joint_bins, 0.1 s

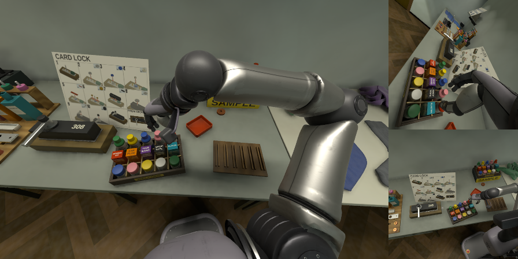R joints 117 46 103 125 -78 -73 40, 359 21 214, 0 3 -100, 68 74 2, 32, tips 12 17 104, 20 61 106, 5 61 105, -8 34 55. Torso joints 627. Base. Head -13 52. Camera 124 -18 494, 61 -13 -78, -22 -98 0

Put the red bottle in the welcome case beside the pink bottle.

128 128 128 128 128 128 128 107 128 127 128 128 130 128 128 130 128 128 128 128 128 128 128 128 128 128
